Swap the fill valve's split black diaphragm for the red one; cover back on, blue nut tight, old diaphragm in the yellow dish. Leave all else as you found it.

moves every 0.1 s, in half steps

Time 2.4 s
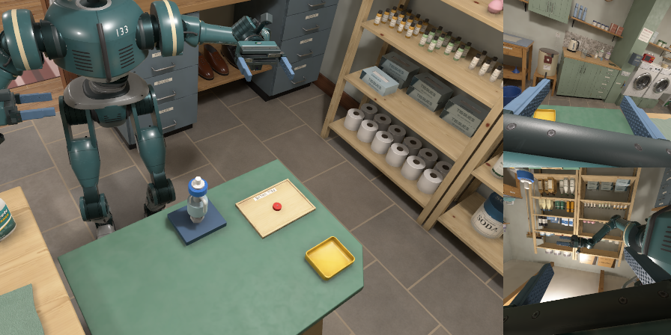C546 R392675458590507543457530585110e311725476 L529647473534507406406492466110e525684586

hold
R500494500 L500494500
R500482500e500482500 L500480500e500480500
R500464500e500464500 L500464500e500466500
R500452500e500454498 L500454500e500452502
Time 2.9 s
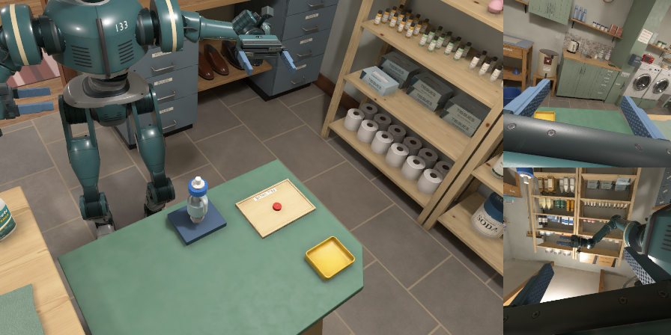C546 R392669458590507543457530585110e311721476 L529642473534507406406492465110e525680586

R500450500e500454496 L500452500e502446502
R500454500e500456498 L500454500e500450502
R500458500e500458500 L500458500e500456500
R500466500e500462504 L500464500e500468498
R500480500e499472508 L500478500e498486496
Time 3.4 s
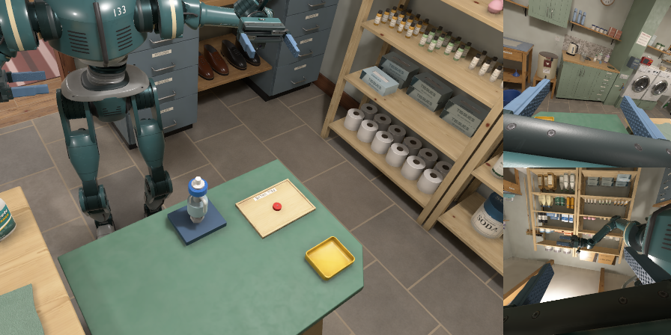C546 R392657458590507543457530585110e311709475 L529630473534507406406492465110e525667586

R500494500
hold
hold
L500498500
hold
B500501499
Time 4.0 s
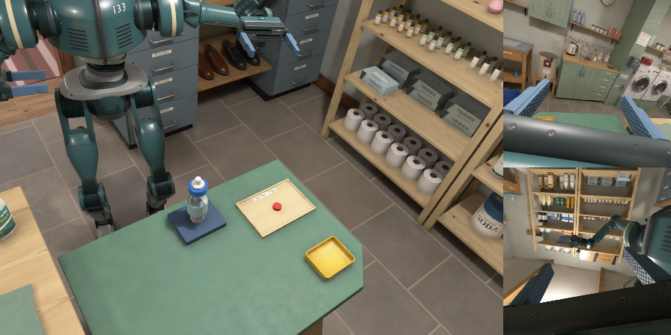C546 R392657458590507543457530585110e311707476 L529630473534507406406492466110e525667586

B500504497
B501507495
B502511492
B502516489
B503520486
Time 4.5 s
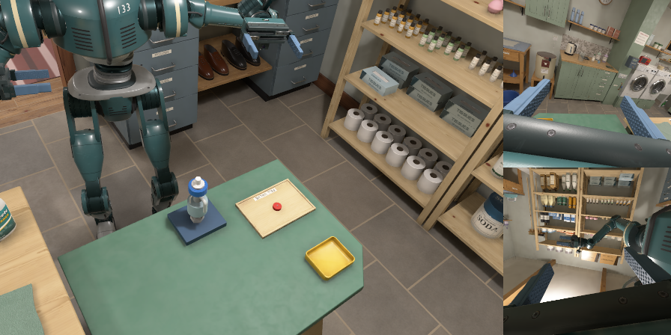C546 R394657460591507541459530586110e314707480 L531630471532507405406492468110e531667584

B503522484
B503525481
B504528479
B505531478
B505533476
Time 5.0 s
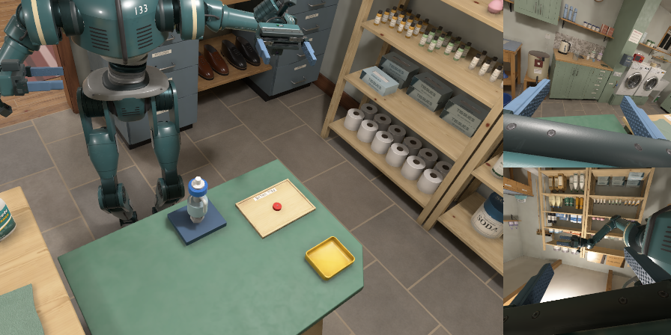C546 R401657463594507534466530589110e323707489 L539630464525507403404492475110e547667577

B505535474
B505536473
B506537473
B506537473
B506537473
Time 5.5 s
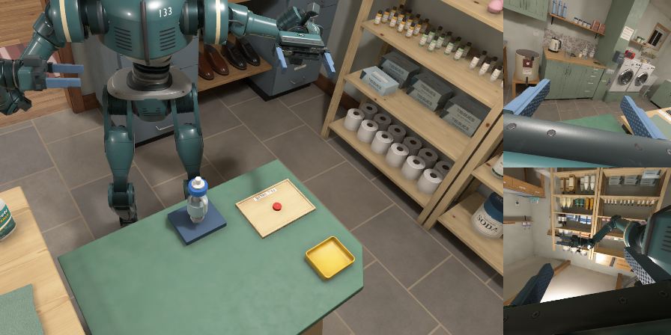C546 R412657467597507524475530592110e336707501 L549630454515507401401492485110e568667566

B505537473
B505537473
B505535474
B505534475
B505533476
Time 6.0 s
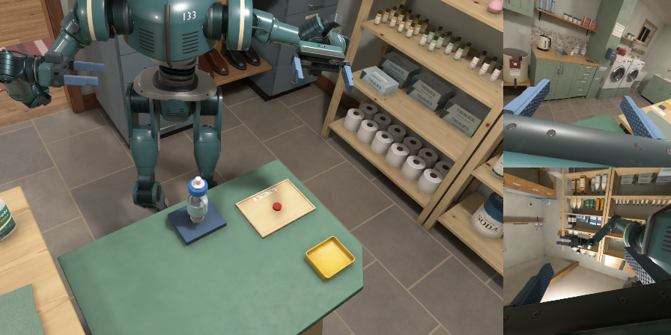C546 R421657470599507515484530594110e351707511 L557630444506507400401492494110e588667552

B504530478
B504527480
B504524483
B503521485
B502518487
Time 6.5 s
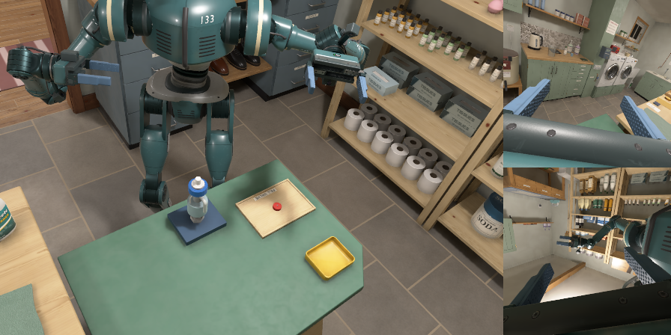C546 R430657472600507507492530595110e362707518 L563630435497507400400492502110e601667541

B502514489
B501510492
B501506496
hold
hold
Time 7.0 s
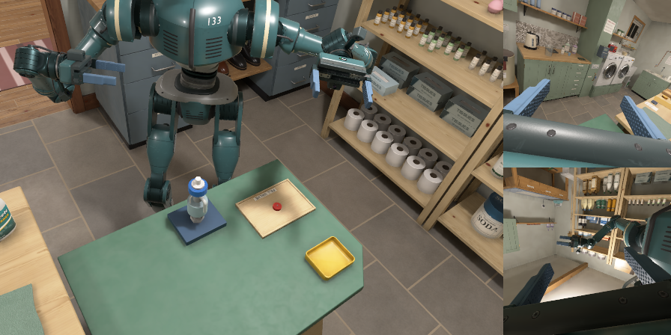C546 R433657472600507504494530595110e366707520 L565630432495507400400492505110e606667537

hold
hold
hold
hold
L500498500498500500500
L500492498496500504500
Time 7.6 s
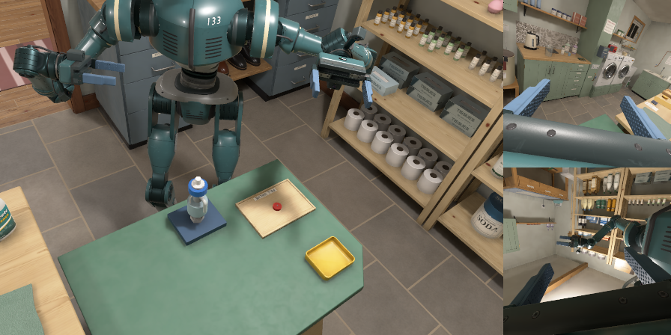C546 R433657472600507504494530595110e366707520 L565630432495507400400492505110e606667537

L498482496491500507500
L496472494485502509500e502502500
L494466494479504513500e498506496
L492458495475506514500e498506496
L488452497471510516500e497510492
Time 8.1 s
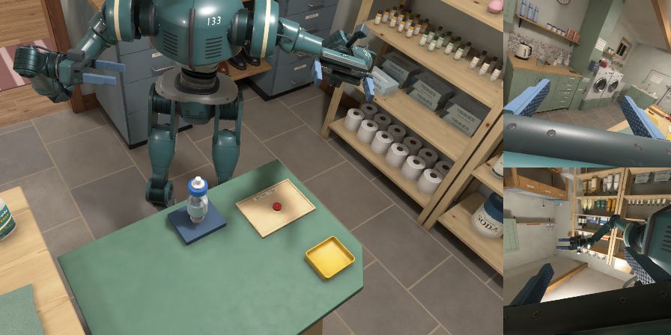C546 R433657472600507504494530595110e366707520 L564622430492490401402483509110e605667536

L482448499469514518500e497512490
L474446504467518518500e495512486
L465446512467524516500e495512488
L455452517467530512500e493512483
L442458522469538510500e493514481
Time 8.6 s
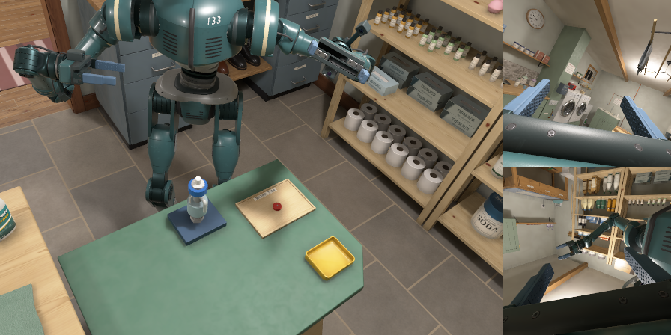C546 R433657472600507504494530595110e366707520 L557608432480462410408475531110e604670533

L432470527474544504500e493512481
L422486531480548499500e493510481
L414506532489552491500
L405528534499554484500e492512477
L406550532508554476500e492510477
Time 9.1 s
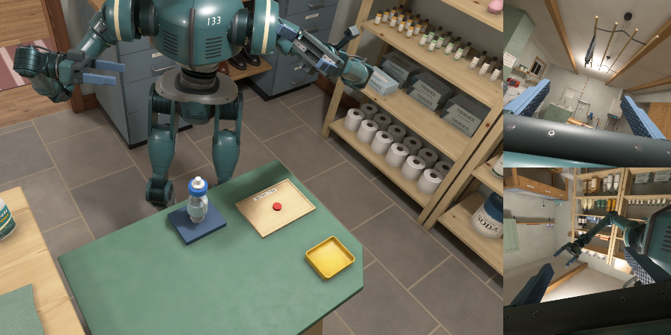C546 R433657472600507504494530595110e366707520 L533606441440449438435486575110e602674527

L406574526518552469500e490506473
L414596520529546462500e490506473
L427618513537538454500e490504473
L444632504545526451500e490502473
L464640496552514447500e490498473
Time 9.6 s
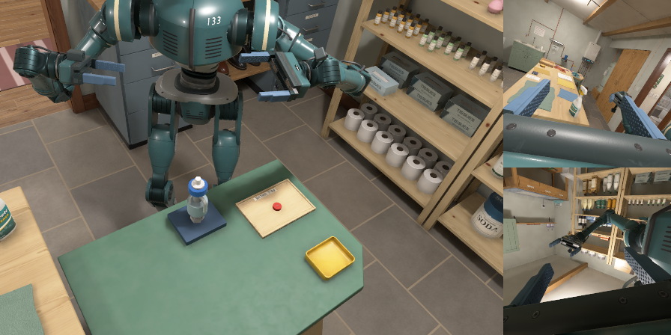C546 R433657472600507504494530595110e366707520 L511634445409493460462479590110e599675520

L487640489554502446500e490496473
L509640485556492444500e490496473
L529632480554480446500e490496473
L548622477550468445500e490496475
L560604476546460449500e490496475
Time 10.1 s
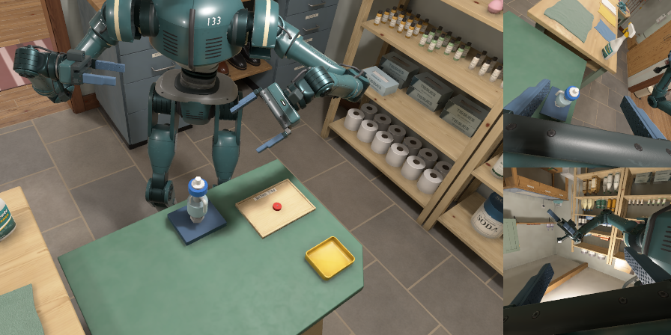C546 R433657472600507504494530595110e366707520 L515670440426556463437462568110e596675513

L570588477539454453500e488496475
L574570479531452456500e490492477
L575554481525450460500e491494481
L575540485518450465500
L569528489514454469500
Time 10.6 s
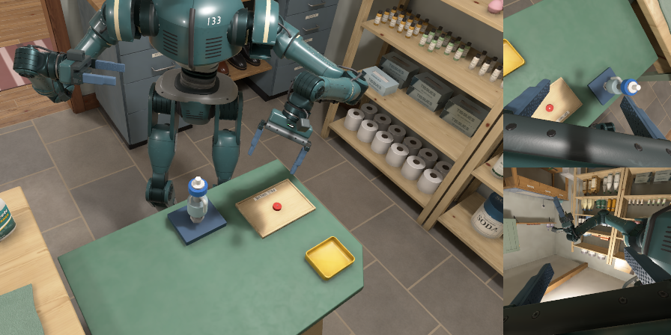C546 R433657472600507504494530595110e366707520 L535689434473588460404480520110e594673508

L561516492510458473500
L550508495506464478500
L542504497503470482500
L532502498503476486500
L520502499501484492500
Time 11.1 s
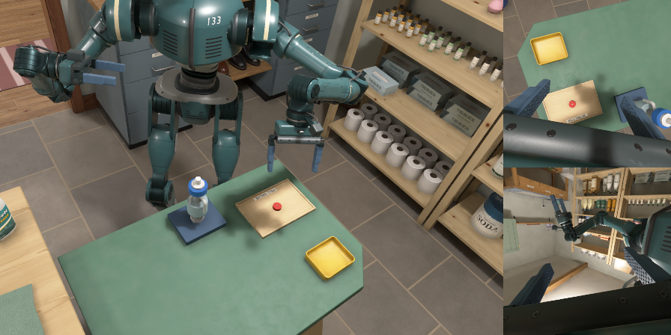C546 R433657472600507504494530595110e366707520 L548691433503592462401498487110e593671505

L508500499500492496500
L502500500
hold
hold
R513512491505506508474
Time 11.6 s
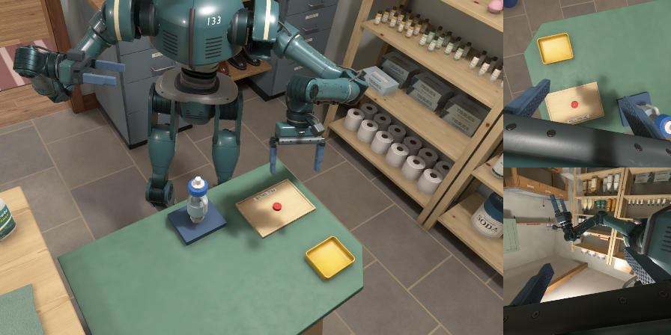C546 R433657472600508504494530595109e366707520 L549691433506592462401500484110e592671505

R527526480513514517500
R536532474517518521500
R538536473518520523500
R538538471518522525500
R538536471518522525500
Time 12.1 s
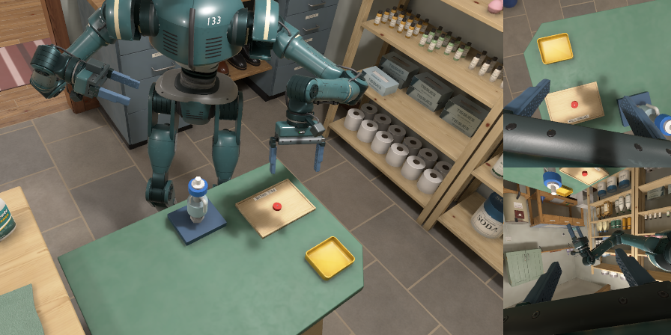C546 R442666465596527491505516599084e362702518 L549691433506592462401500484110e592671505

R538536473518522525500
R538538473518522525500
R538538473518522525500
R538536473518522525500
R536536474518522525500
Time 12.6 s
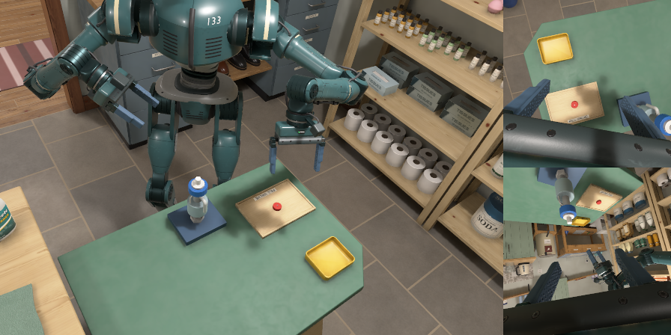C546 R453676458583552480523501597084e363695507 L549691433506592462401500484110e592671505

R536536474518522525500
R536536474518522525500
R536536474518522525500e550486445
R536536476518522525500
R536536476518522525500
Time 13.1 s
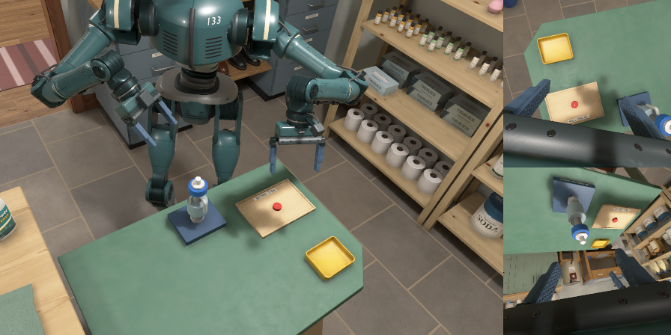C546 R464687450561576476545492589084e375690492 L549691433506592462401500484110e592671505

R534534476518520525500
R534534476518520525500
R534534478518522525500
R535534480518522525500
R535534480516520525500
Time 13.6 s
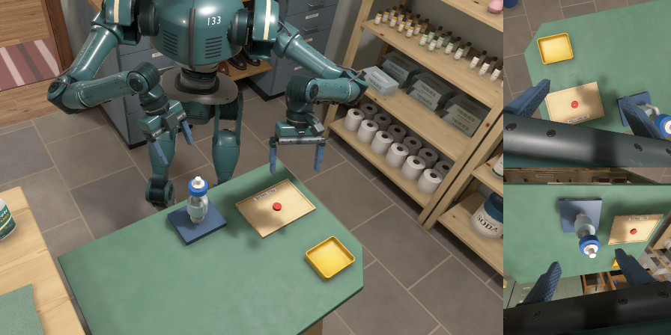C546 R472696445538590480562490578084e391684480 L549691433506592462401500484110e592671505

R536532478516520525500
R536532478518520523500e566464472
R533532480518522523500e564460476
R533532480518522525500e568452479
R533530482516520523500e573454483
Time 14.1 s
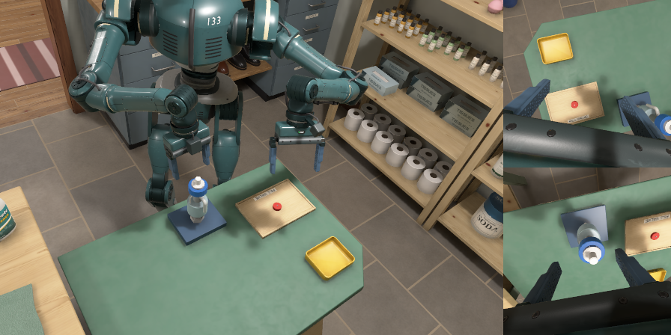C546 R483706438510599494580496561084e410674473 L549691433506592462401500484110e592671505

R529524484515516519500
R521518487511512515500
R511510493505508508500
hold
R500500500 L500500500
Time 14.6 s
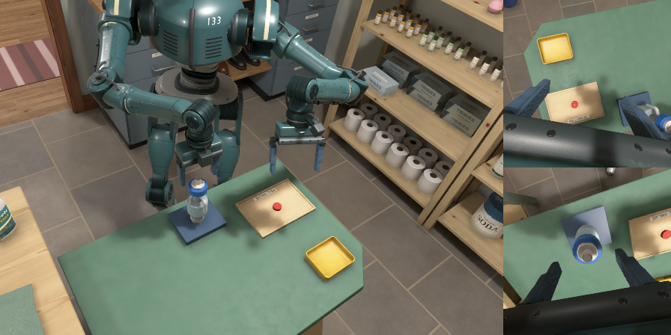C546 R486710436500600500584500554084e423669472 L549691433506592462401500484110e592671505

hold
R500504500
R500520502
R500536504
R500540504
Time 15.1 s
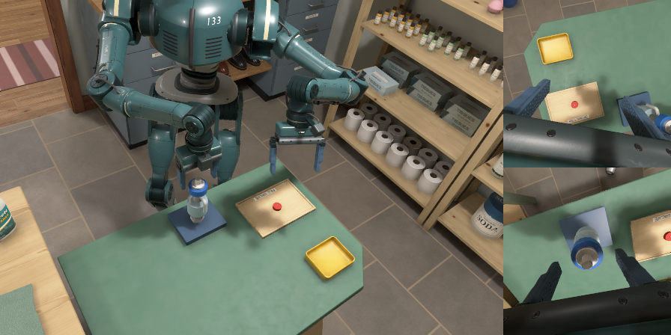C546 R486715437500600500584500554084e422671473 L549691433506592462401500484110e592671505

R500536502
R500530500
R500526500
R500518500
hold
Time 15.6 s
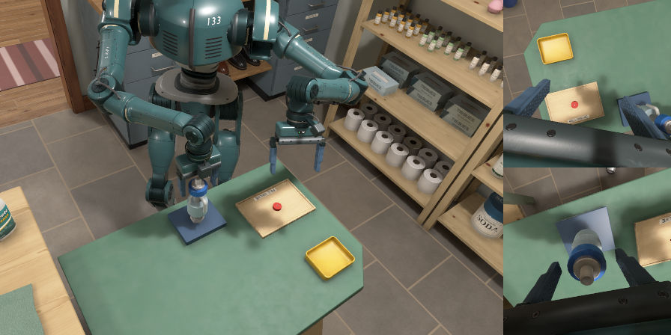C546 R486722437500600500584500554084e422675474 L549691433506592462401500484110e592671505

hold
R500498500500500500460
R500498500500500500460
R500500500500500500464
R500500500
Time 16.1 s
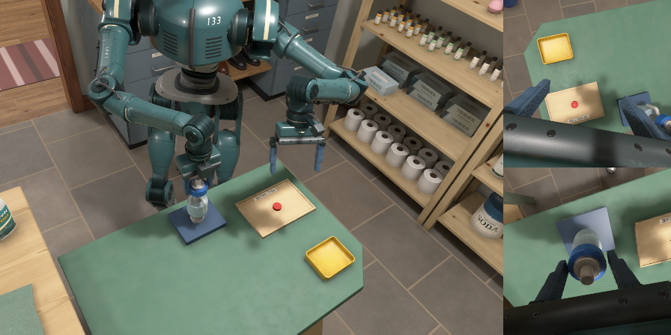C546 R486721437500600500584500554056e422675474 L549691433506592462401500484110e592671505

hold
hold
hold
hold
R500500500500458500500
R500500500500416500500
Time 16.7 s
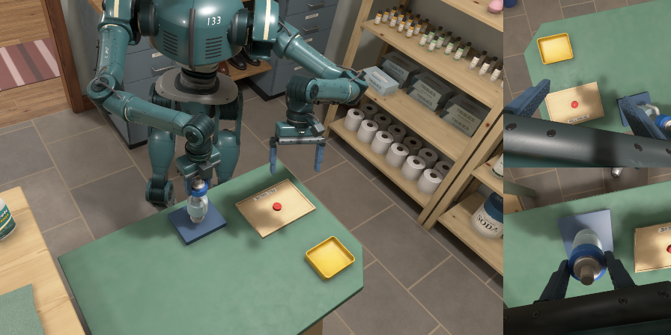C546 R486721437500600500571500570053e421675474 L549691433506592462401500484110e592671505

R500500500500400500500
R500500500500400500500
R500500500500402500500
R500500500498400500500e498496498
R500500500498402500500
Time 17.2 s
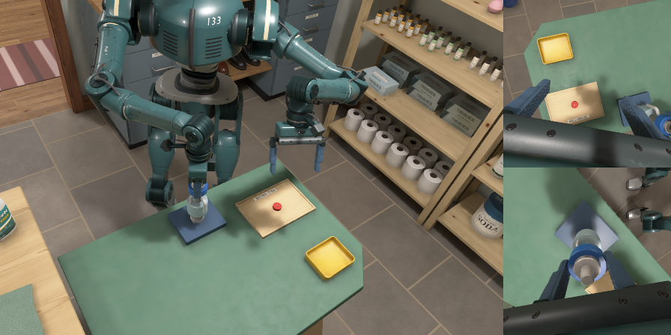C546 R486721437500600500494500600053e421672473 L549691433506592462401500484110e592671505

R502500500498402500500
R502500500498402500500
R502500500498402500500
R500500502498400500500
R500500502498402500500
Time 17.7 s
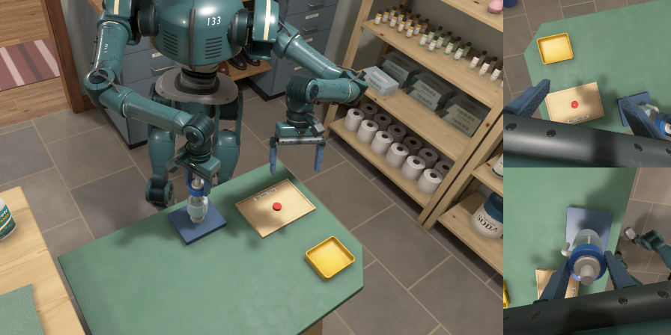C546 R486721437500600500412500547053e420669472 L549691433506592462401500484110e592671505

R500500502498400500500
R502500502500400500500
R502500502500402500500
R500500502500400500500
R500500502500400500500
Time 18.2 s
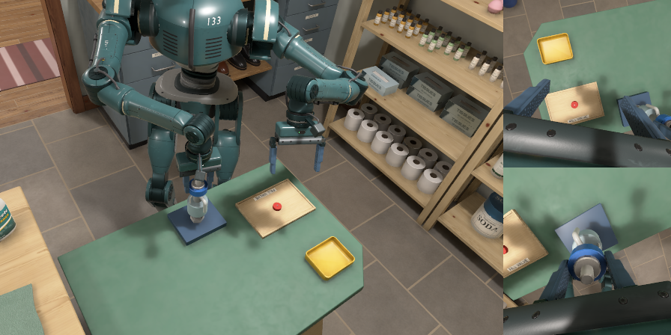C546 R486721437500600500410500456053e420666472 L549691433506592462401500484110e592671505

R500502502500408500500e500502500
R500502502500442500500
hold
hold
hold
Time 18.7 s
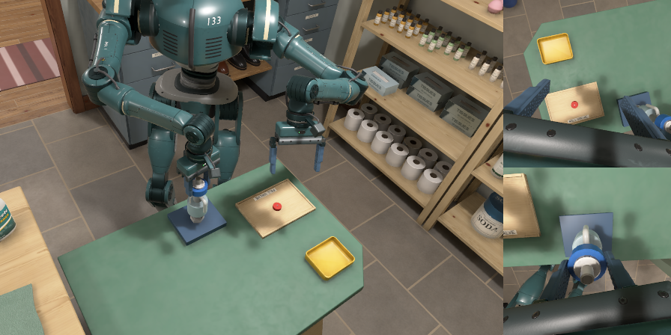C546 R486721437500600500431500428053e420666472 L549691433506592462401500484110e592671505

R500502502500500500510
R500502502500500500508
R500500500
hold
R500500498500526500500
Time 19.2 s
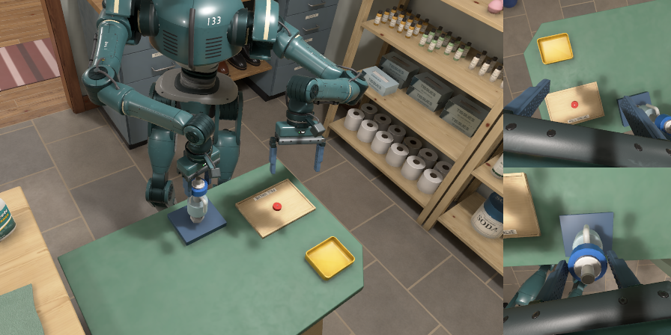C546 R486721437500600500429500430061e420666472 L549691433506592462401500484110e592671505

R500500500500570500500
R500500500500600500500
R500500500500608500500
R500500500500608500500
R500500500500610498500
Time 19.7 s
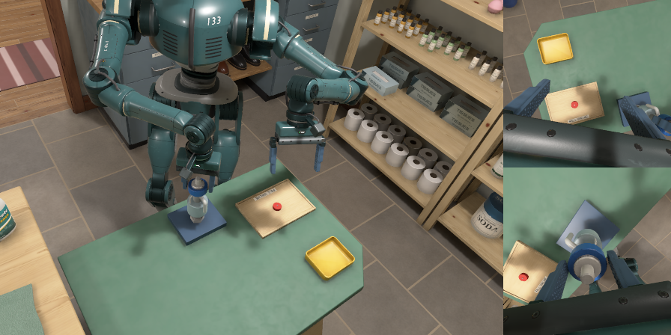C546 R487721437500600500401500517061e420667472 L549691433506592462401500484110e592671505

R500500500500608498500e500514502
R498500500500608500500
R500500500500610500500
R500500500500610500500
R500500500500608500500
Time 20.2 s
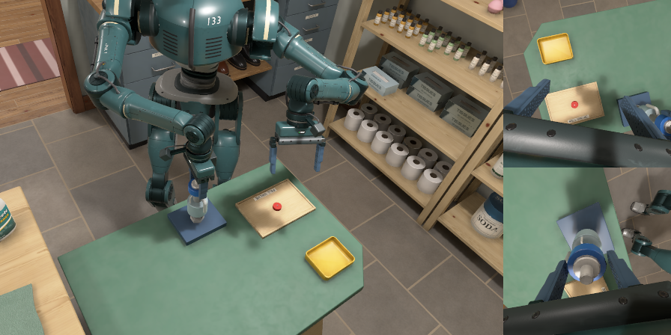C546 R486721437500600500455500589061e420670472 L549691433506592462401500484110e592671505

R500500500500608498500
R500500500500610498500e502518504
R500500500500610500500
R500502500500610500500
R500500500500608500500
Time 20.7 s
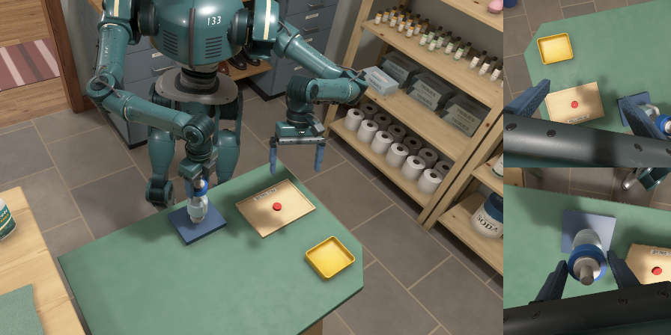C546 R486722437500600500562500578061e421674473 L549691433506592462401500484110e592671505

R500500500500610500500
R500500500500608500500
R500500500500610500500
R500500500500610500500e508520507
R500500500500610498500
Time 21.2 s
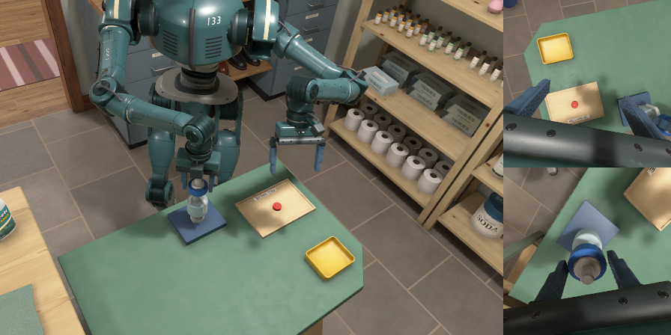C546 R486721437500600500599500486061e423677474 L549691433506592462401500484110e592671505

R500502502500608498500
R500500500500608500500
R500500500502608500500
R500500500500608500500
R500502500500610500500e504506502
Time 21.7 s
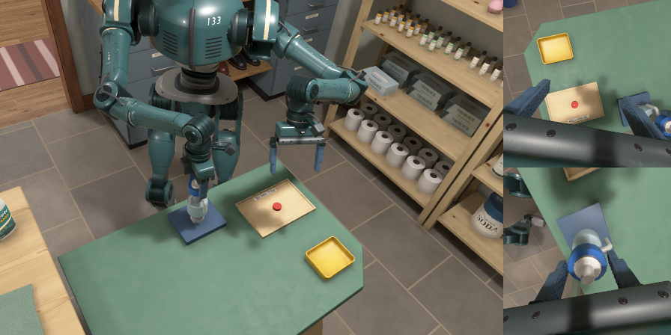C546 R486722437500600500539500408061e424681476 L549691433506592462401500484110e592671505

R500500500500584500500
R500500500500542500500
hold
hold
R500500500500500500482
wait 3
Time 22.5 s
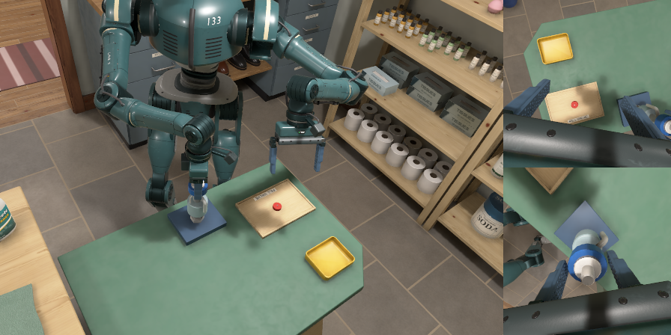C546 R486722437500600500510500401061e424682476 L549691433506592462401500484110e592671505

hold
hold
hold
hold
R500498502500474500500
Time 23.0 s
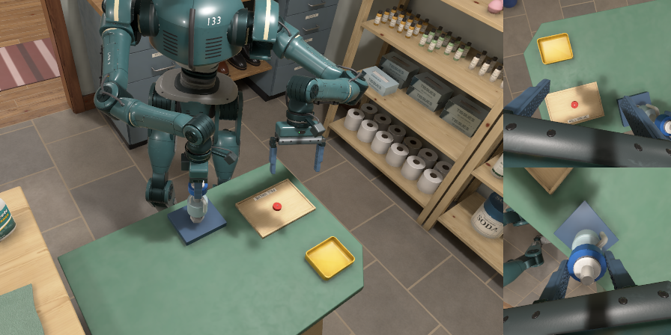C546 R487722437500600500511500401053e424682476 L549691433506592462401500484110e592671505

R500498500500430500500
R500498500500400500500
R500498500500390502500
R500500500500390502500
R500500500500390500500
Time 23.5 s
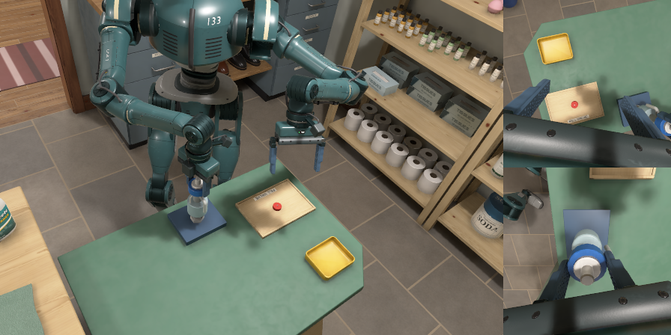C546 R486722437500600500582500443053e422678475 L549691433506592462401500484110e592671505

R500500500500388502500
R500500500500390502500
R500500500500390502500
R500500500498390502500
R500500500498390502500e498492498
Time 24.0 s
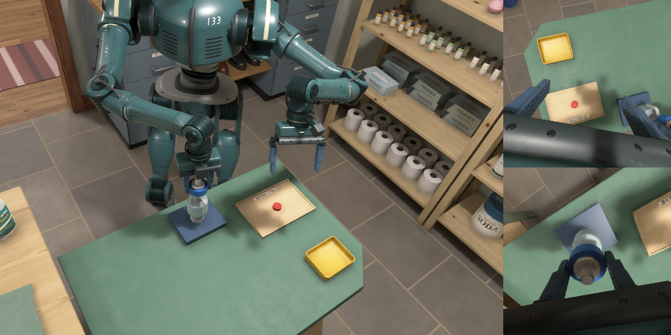C546 R486721437500600500590499543053e421673473 L549691433506592462401500484110e592671505

R500500500498390502500
R500500500498388502500
R500500500498388502500
R500500500498390502500
R500500500498392500500
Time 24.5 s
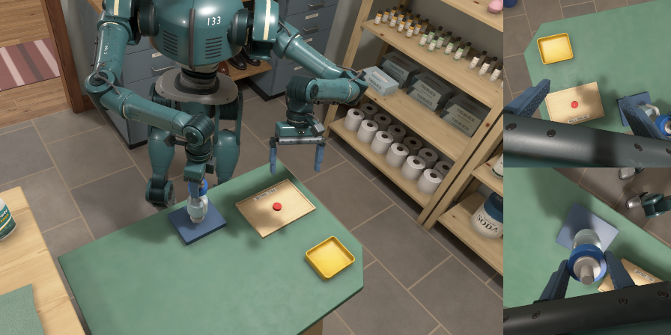C546 R486721437500600501517499598053e421670472 L549691433506592462401500484110e592671505

R500500500498390500500
R500500500498388500500
R500500500496390500500
R500500500498390500500
R502500500498390500500e496500502
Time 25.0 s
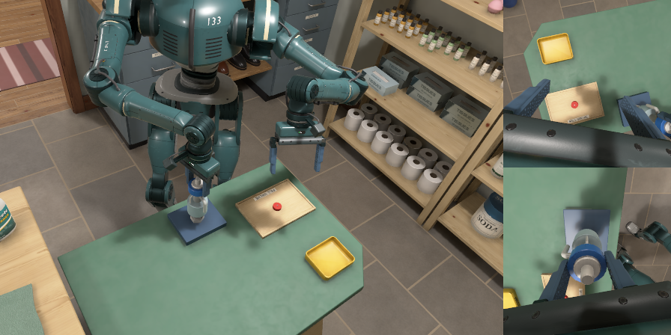C546 R486721437499600501418499557053e420667472 L549691433506592462401500484110e592671505

R502500500498390498500
R502500500498392498500
R500500500498388498500
R500500500500390498500
R500502502500392498500
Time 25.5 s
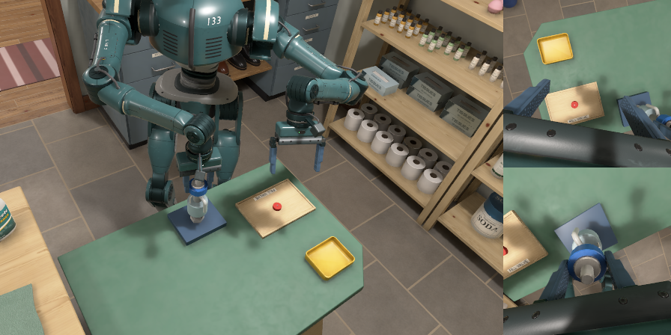C546 R486721437499600500410499456053e420665472 L549691433506592462401500484110e592671505

R500502502500416498500
R500502502500458500500
hold
hold
R500502502500502500510
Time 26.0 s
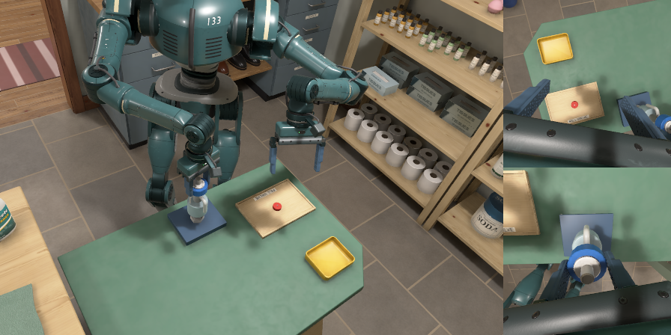C546 R486721437500600500433500425053e420664471 L549691433506592462401500484110e592671505

R500502502500502500508
hold
hold
R500500498500508498500
R500500498500546498500
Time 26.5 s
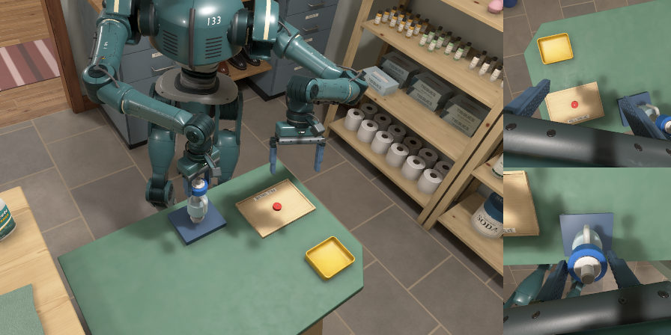C546 R486722437500600500431500427061e419665471 L549691433506592462401500484110e592671505

R500498500500588500500
R500498500502606500500
R502500500502610500500
R500502500500612500500e502514502
R500500500500610500500
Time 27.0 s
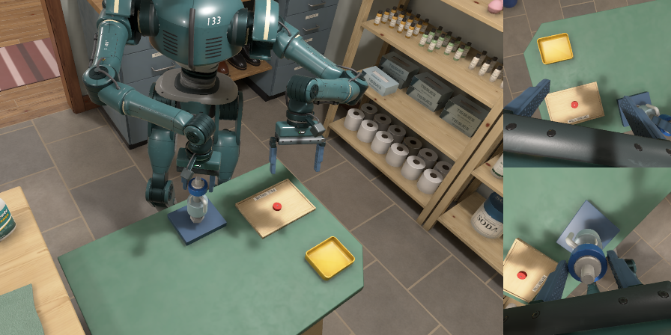C546 R487721437500600500401500514061e420666472 L549691433506592462401500484110e592671505

R498500500500610498500
R500500500500610498500
R500500500500610500500
R500500500500610500500
R500500500500612500500
